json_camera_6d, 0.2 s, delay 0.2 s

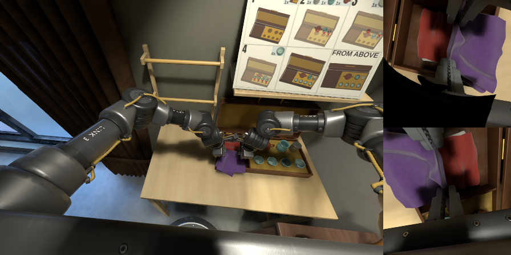R 254 126 747, 0 40 92, 10 -91 40, 9. L 170 119 751, 44 40 81, -9 91 -40, 3. Base. Head 5 52. Camera 757, 0 -62 -78
{"right": {"position": [0.254, 0.126, 0.747], "rotation": [-0.995, -0.087, 0.038, 0.095, -0.912, 0.398], "gripper": 0.009}, "left": {"position": [0.170, 0.119, 0.751], "rotation": [0.896, -0.100, -0.434, -0.093, 0.911, -0.403], "gripper": 0.003}, "base": [0.000, 0.000, 0.000], "head": [0.079, 0.899]}

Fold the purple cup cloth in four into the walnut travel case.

{"right": {"position": [0.256, 0.120, 0.709], "rotation": [-0.995, -0.094, 0.025, 0.096, -0.902, 0.421], "gripper": 0.008}, "left": {"position": [0.172, 0.113, 0.713], "rotation": [0.914, -0.085, -0.396, -0.101, 0.899, -0.426], "gripper": 0.004}, "base": [0.000, 0.000, 0.000], "head": [0.078, 0.898]}
